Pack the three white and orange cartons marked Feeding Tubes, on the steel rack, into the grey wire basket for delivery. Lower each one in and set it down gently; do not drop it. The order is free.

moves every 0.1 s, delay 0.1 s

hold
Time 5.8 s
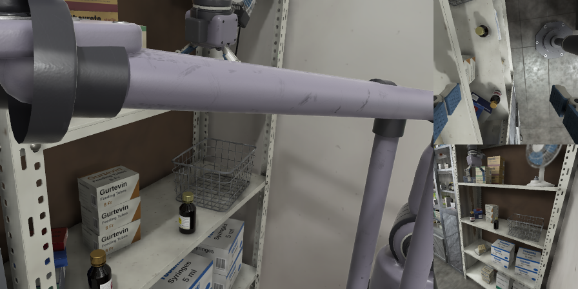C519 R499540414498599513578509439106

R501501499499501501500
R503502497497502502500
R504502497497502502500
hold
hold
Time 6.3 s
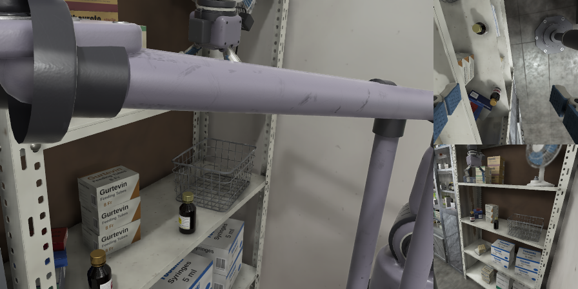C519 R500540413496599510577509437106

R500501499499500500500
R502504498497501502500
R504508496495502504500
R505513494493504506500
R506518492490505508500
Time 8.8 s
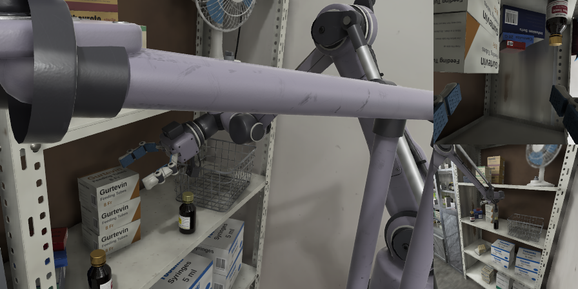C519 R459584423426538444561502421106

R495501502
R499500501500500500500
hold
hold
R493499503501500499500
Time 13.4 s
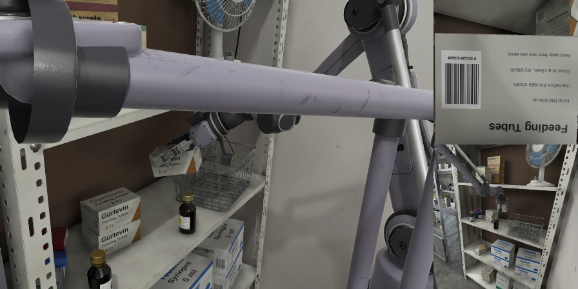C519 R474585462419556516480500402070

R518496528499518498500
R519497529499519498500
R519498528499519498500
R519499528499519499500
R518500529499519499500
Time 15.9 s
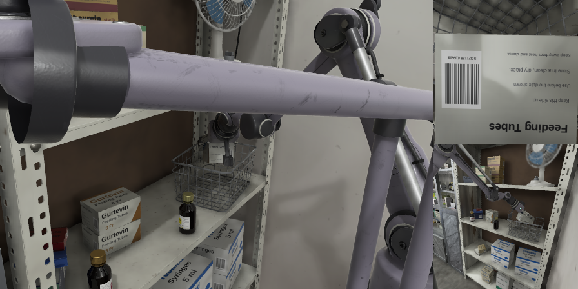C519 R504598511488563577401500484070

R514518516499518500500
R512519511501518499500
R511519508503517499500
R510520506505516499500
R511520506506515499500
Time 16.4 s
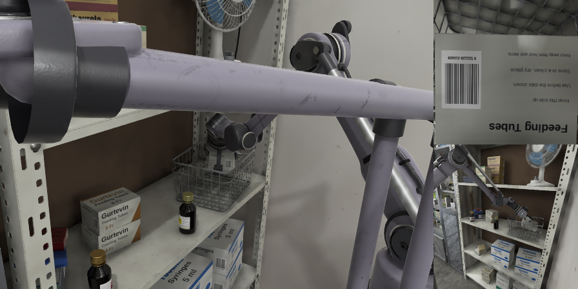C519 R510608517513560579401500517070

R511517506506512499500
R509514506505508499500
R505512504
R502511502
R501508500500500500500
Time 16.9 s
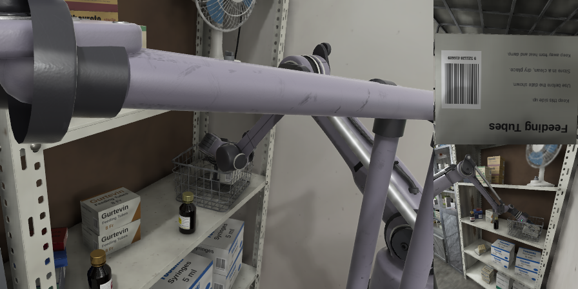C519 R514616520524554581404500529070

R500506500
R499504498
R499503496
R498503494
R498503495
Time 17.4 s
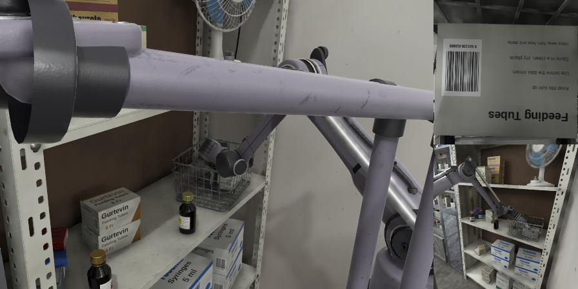C519 R514618518525553581404500529070

R499501499499500500508
R500499502499500500507
R501499504
R502499504
R501501502
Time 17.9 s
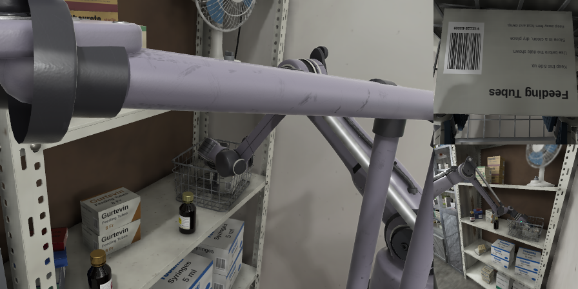C519 R514618519525554580404500529070

R500502501
hold
hold
R500502500500500500510
R500502500500500500508
hold
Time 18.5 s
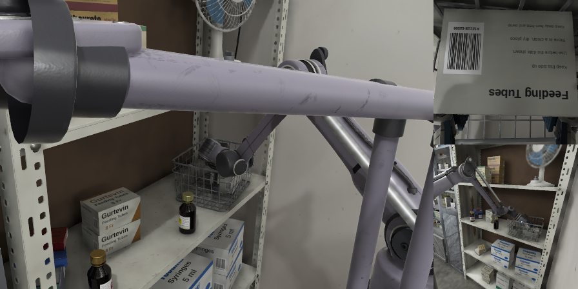C519 R514619519525554581404500529079

hold
hold
hold
R499492498
R497483496499499501500
R496478496499497501500
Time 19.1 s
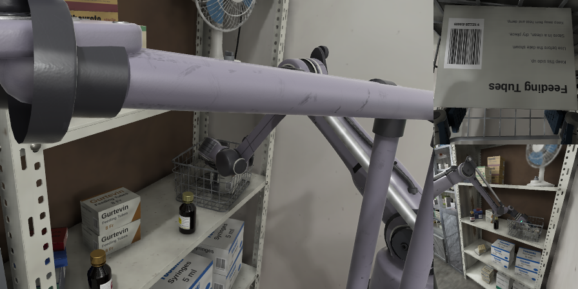C519 R514615518524555580404500529078

R495476497498495501500
R496474495497493502500
R497473491497491503500
R500474486497490503500
R502477482497490503500
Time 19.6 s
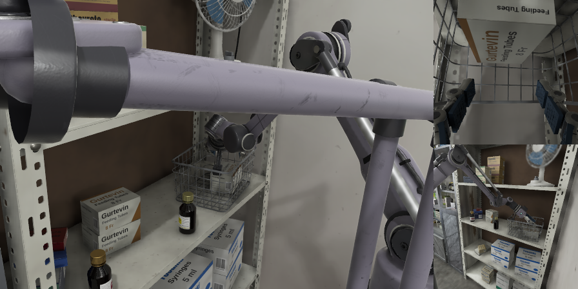C519 R512602514511559580401497515078

R504481478497491504500
R505485475496492504500
R506489473495494503500
R505492473494496503500
R505495473492499503500
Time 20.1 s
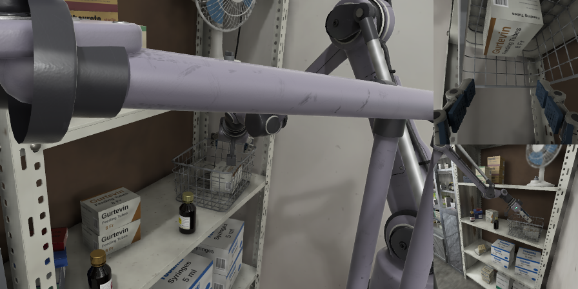C519 R514594501496566575400491503078

R504497472489501503505
R503499469486503503500
R501501467484504503510
R500502467483506504500
R499503470483507505505
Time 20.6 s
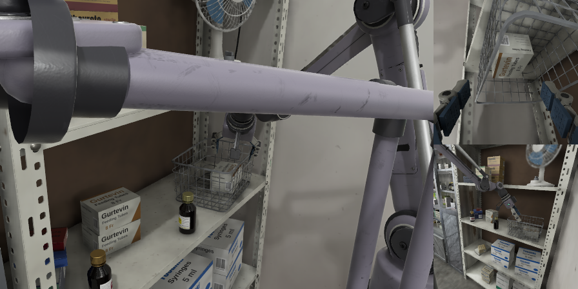C519 R516593484495583556402487512089

R497504472483507505500
R496504474483507505505
R496504475483508506500
R495505476483508507504
R493505476484508507500
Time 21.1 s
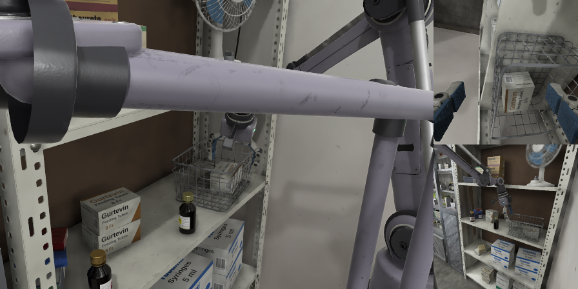C519 R513596469491595529406482530102

R492504477485508507504
R492504479485508508500
R491504480485508508500
R489504480484508508500
R487503480485508509500
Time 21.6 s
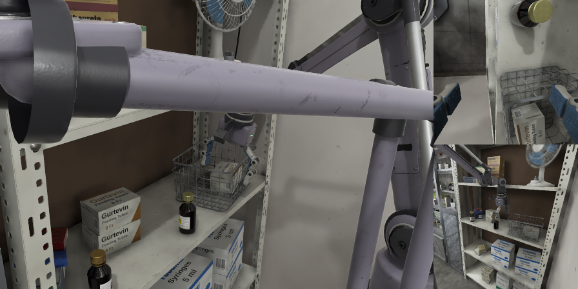C519 R508598458480598503415481549106

R485503481485508509500
R484504482485508510500
R483504482485507510500
R481503482486507510500
R478502482486507510500
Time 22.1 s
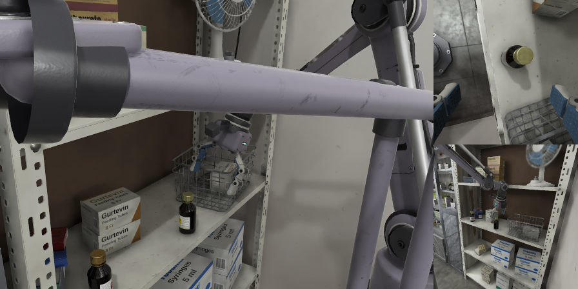C519 R499599448461590482427482566106

R476502483486506511500
R472501483485505511500
R468500483485504511500
R463499483486503510500
R458497484487501510500
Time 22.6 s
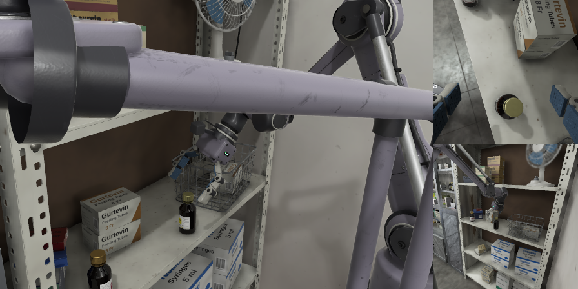C519 R483600438443574464437488576106

R454496485488499508500
R453496486489497506500
R456497488492496504500
R462499490494496503500
R473501493496496502500
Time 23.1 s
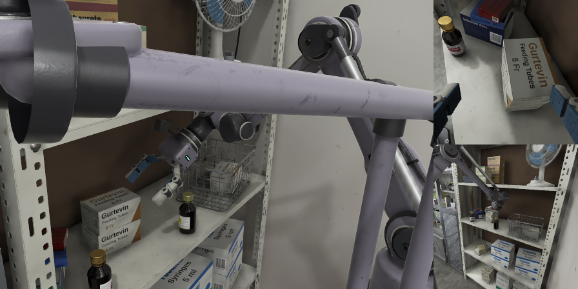C519 R459598431438560449434495575106

R483502496498497501500
R492502498
hold
hold
hold
R496496497500502500500
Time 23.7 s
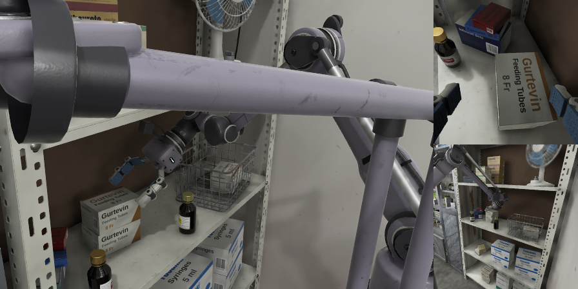C519 R455599430439558446432496573106

R490494494500504499500
R484499493500504499500
R481506494499504500493
R482513497498499501500
R484518500497494501491
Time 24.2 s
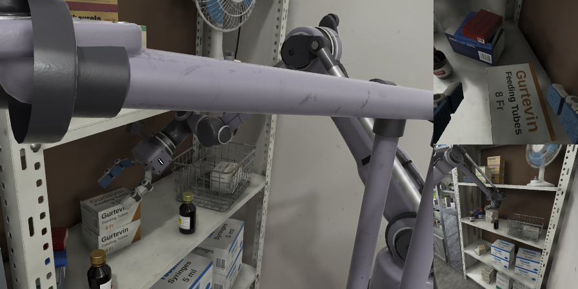C519 R447600427437558448435497576099

R488518499497489500500
R492514495498488499495
R492508492499492499500
R491503490
R494501493
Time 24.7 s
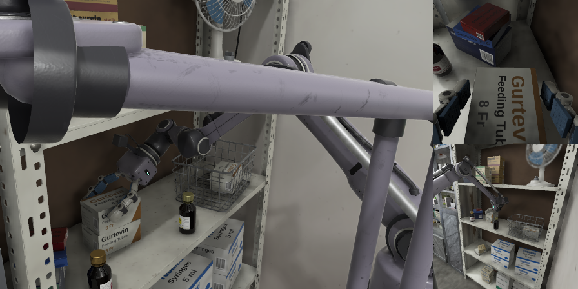C519 R441606424446556437424500565088

hold
hold
R501500500500500500479
hold
hold
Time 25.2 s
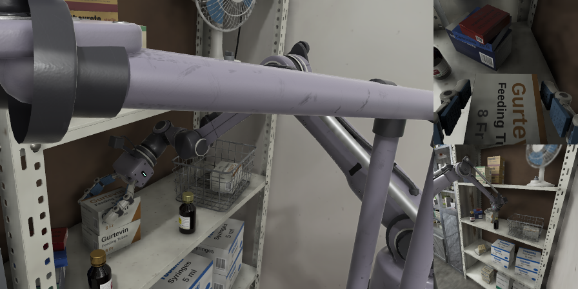C519 R441606424446556437424500565071

hold
hold
R500500500500500500496
hold
hold
R501496501500501501500
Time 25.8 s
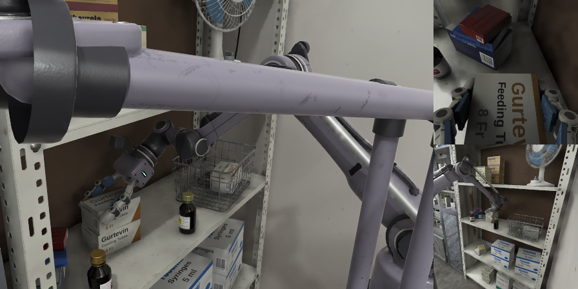C519 R441606424446556437424500565070

R503491503500504501500
R507488508500509501500
R511486514500514501500
R513484520500518501500
R514484524500519501500
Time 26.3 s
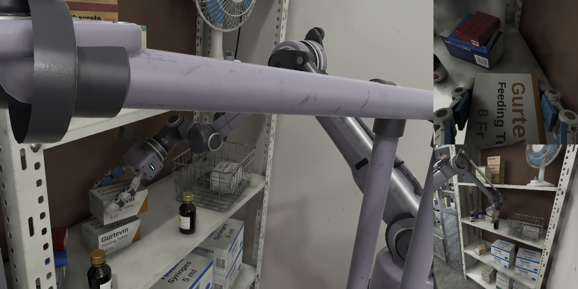C519 R445600430434555449439499579070

R514484526500519501500
R515484527499519501500
R516485528499518501500
R517486528499517502500
R518489527500517503500
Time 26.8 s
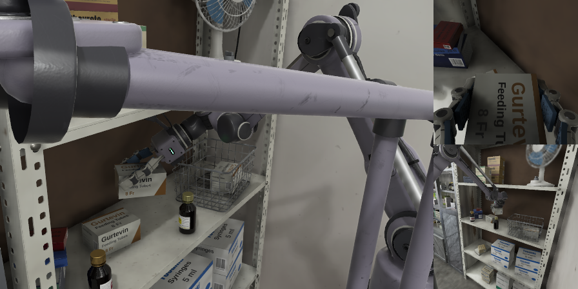C519 R454592444419553474469499595070

R519492526500516503500
R521493527500515502500
R523493529500513501500
R522494529500511500500
R521494528500510500500
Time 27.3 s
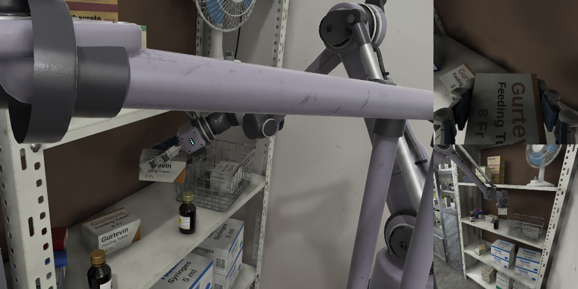C519 R465588459414550496495499600070

R519495525500507500500
R517496524500505499500
R514497523499503499500
R514499522499503500500
R514499522
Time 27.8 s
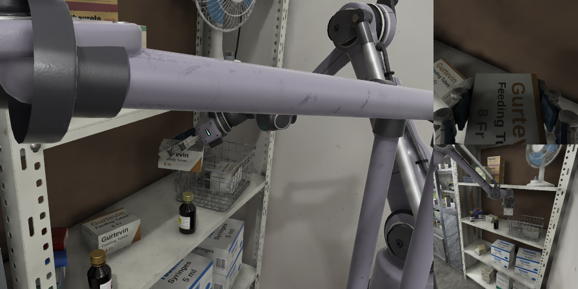C519 R475586472414551504504500600070

R514500521500502500500
R514500522499502500500
R514501523499503500500
R514502523499504499500
R515504523499505497500
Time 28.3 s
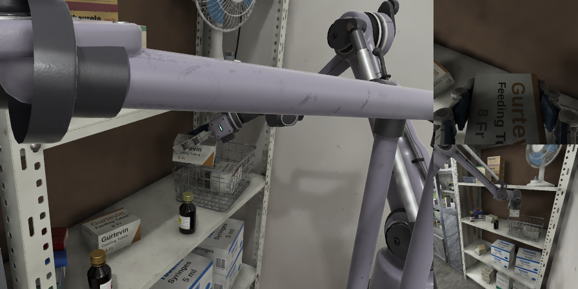C519 R482586484414551507509501600070

R515508522500506495500
R514512521500508494500
R511513516499508494500
R507512509499506495500
R503507503500503497500
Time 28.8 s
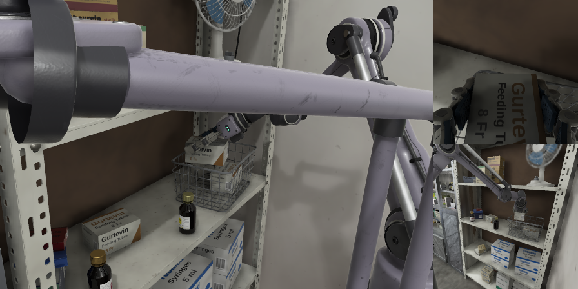C519 R489592494421559516521501598070

R500502500500501498500
hold
hold
R502504503499503498500
R504509505499507495500
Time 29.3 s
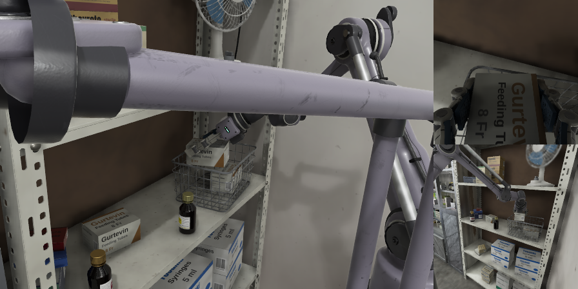C519 R489593494423561518524501597070

R504516506498510493500
R502522506497512491500
R497526504497510491500
R493528501497507492500
R494528500497504494500
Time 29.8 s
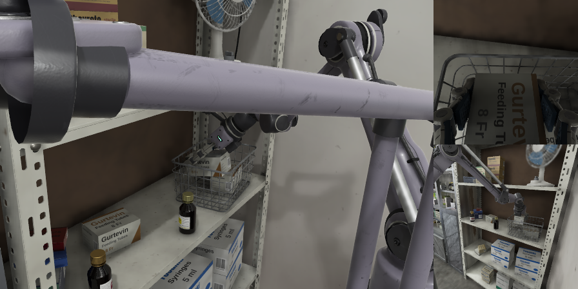C519 R489605496436572527540501592070

R496526500498501495500
R496522501499499496500
R495517501500498498500
R497513501
R499510500
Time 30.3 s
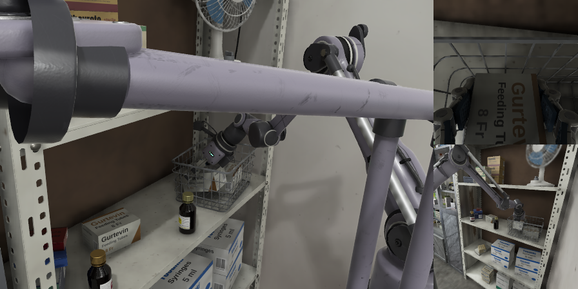C519 R486617497440576526540501592070

R500507500
R500505500
R502503500
R504502499
R505502498
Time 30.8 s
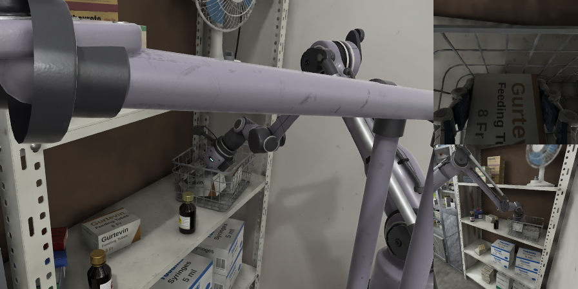C519 R487619497439575526540501592070

R505502498
R504502498
R504502499
R500500500
R497499502
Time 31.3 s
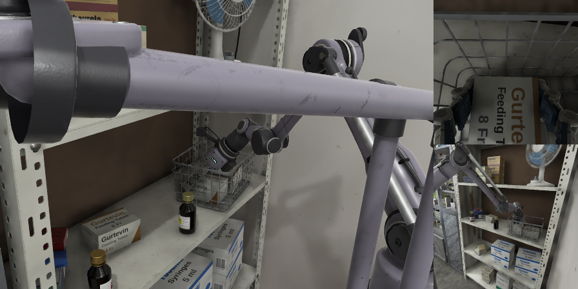C519 R488619496440576526540501592070

R495499502
R495500502
R496501501
R499501501
R500502500
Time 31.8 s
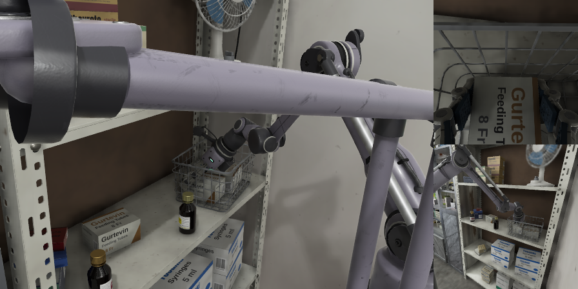C519 R486619497440576526540501592070

hold
hold
R500502500500500499510
R500502500500500499508
hold
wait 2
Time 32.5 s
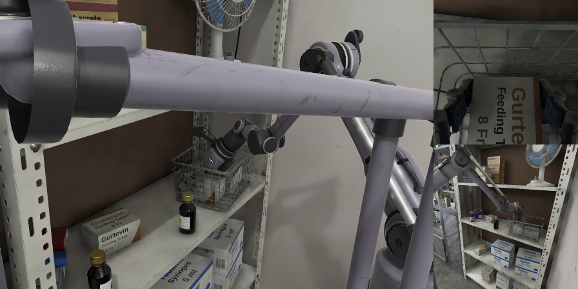C519 R486620497440576526540500592078

hold
R501492500
R503484500500499501500
R504479500500497502500
R504477501500495503500
R503473501501493504500
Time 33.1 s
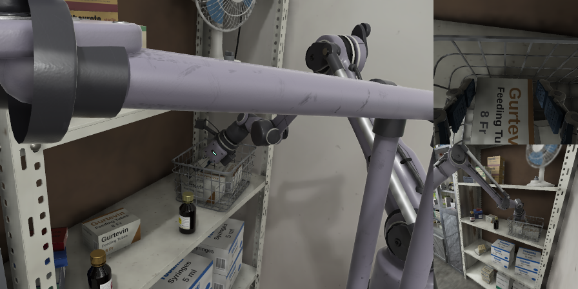C519 R488612497438575523536501593078

R502470499502492506500
R500469494502491507500
R497471489502490508500
R494476484502490508500
R491483479502490506511
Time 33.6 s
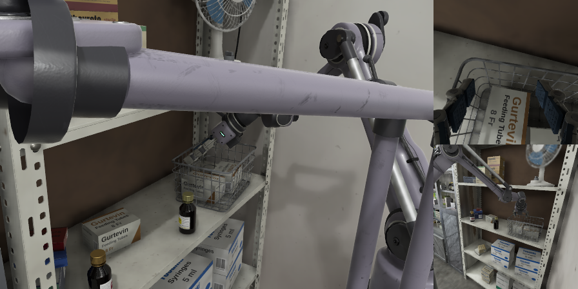C519 R487596493426565514520501598078

R487490472501488505500
R483497467501486504519
R481501464501486503500
R479504464500486501508
R480506467500487500500
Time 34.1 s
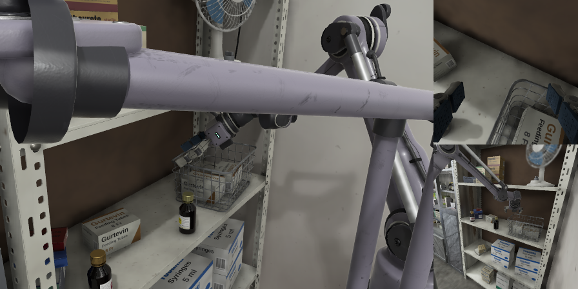C519 R478594475421561497496500600105

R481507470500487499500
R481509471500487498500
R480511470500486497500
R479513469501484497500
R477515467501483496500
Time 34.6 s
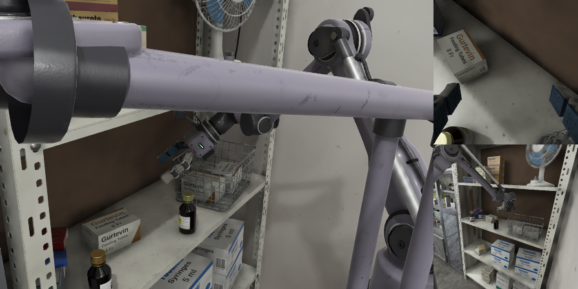C519 R467600459426564477470499595106

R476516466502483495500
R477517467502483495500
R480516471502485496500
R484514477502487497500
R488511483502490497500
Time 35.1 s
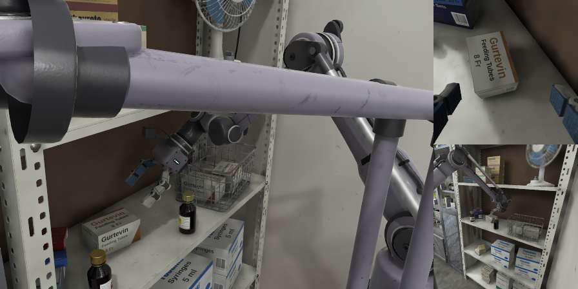C519 R456608443441570460444499583106

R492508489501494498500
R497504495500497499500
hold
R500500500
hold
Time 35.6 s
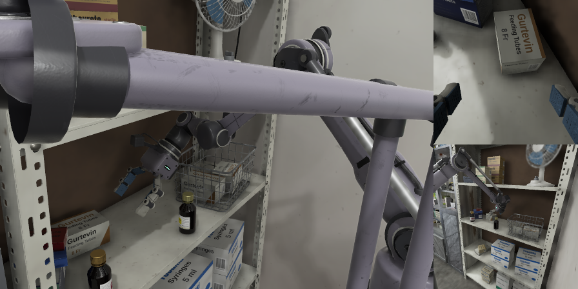C519 R454610440445572457439500579106

R499500499
R494500496499500502500
R487501492498500504500
R479500488496499505500
R473500485496498506500
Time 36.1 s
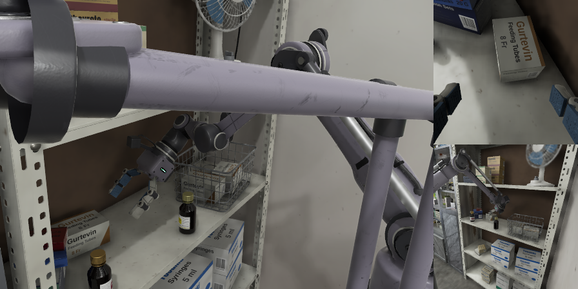C519 R448610437442567455438499579106

R472501486497497505500
R475505489498496503493
R479512493499494500500
R483519496501492498490
R488521497502491497500
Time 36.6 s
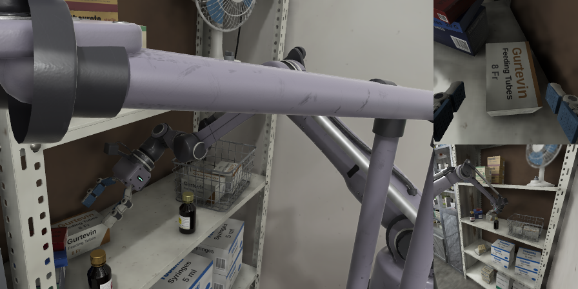C519 R436615431444564447431499572093

R491520495502492497496
R492514492502495498500
R492508491
R495504495
hold
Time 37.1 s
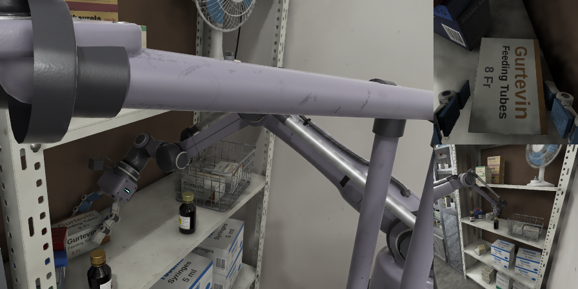C519 R431622428451567445425500567089

hold
R500500500500500500479
hold
hold
hold
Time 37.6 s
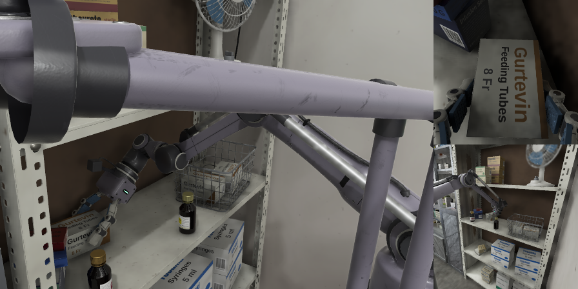C519 R431622428451567445425500567071

R500500500500500500496
hold
hold
R502495501500501500500
R505490503499503501500
R511486509499507502500
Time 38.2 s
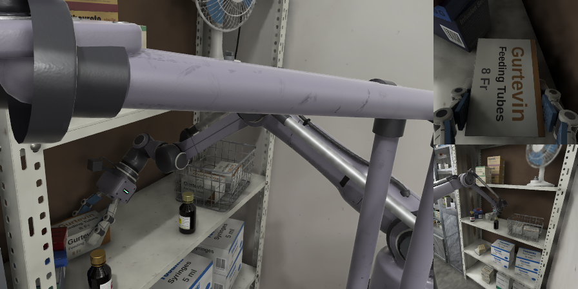C519 R432621428450567445426500567070

R519482516498511502500
R527478524498515502500
R532474528498517502500
R535473530499518502500
R536472532499519503500
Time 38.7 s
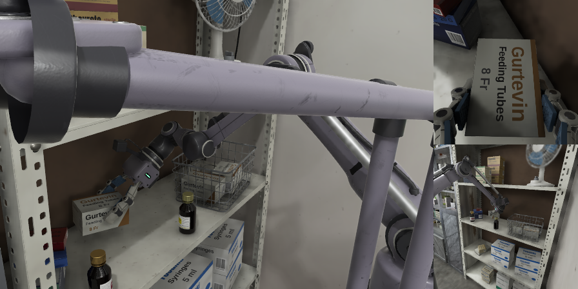C519 R445609439435564458445500584070

R535471532498519504500
R535472532498518504500
R533474530498516505500
R530476528498515506500
R529479528499514506500
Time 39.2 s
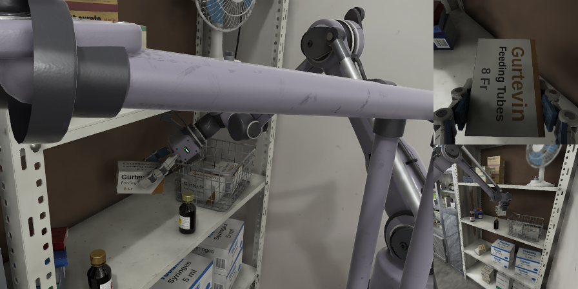C519 R464595456420557480475500597070

R528481528500513505500
R525485526500511504500
R521490523499509503500
R520495523499508502500
R521497523500507501500
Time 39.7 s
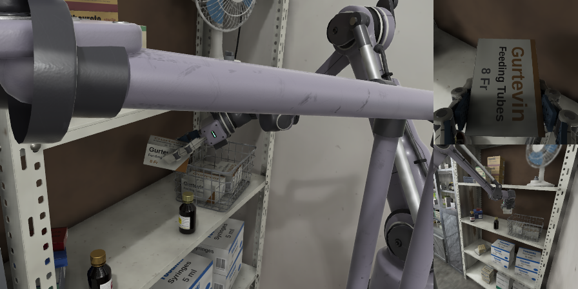C519 R478587470414550497497500600070

R521499523500506500500
R520501522500507499500
R521503522500507497500
R522505522500508496500
R522510522499509494500
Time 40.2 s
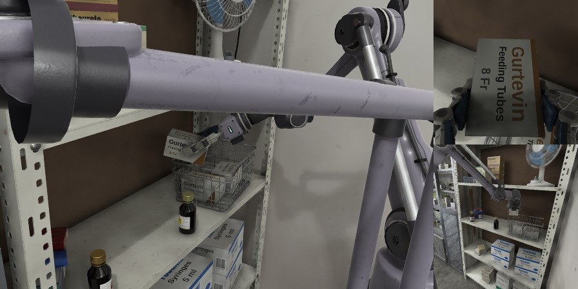C519 R489587482415552508509500600070

R521514519499510493500
R517514514499508494500
R511512508499506495500
R506507504
hold
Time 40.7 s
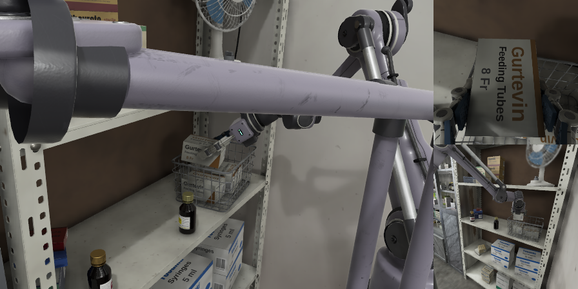C519 R498594490423561518523501597070

hold
hold
R505503503500502497500
R509507506499504495500
R509513506499505495500
R506518505499505496500
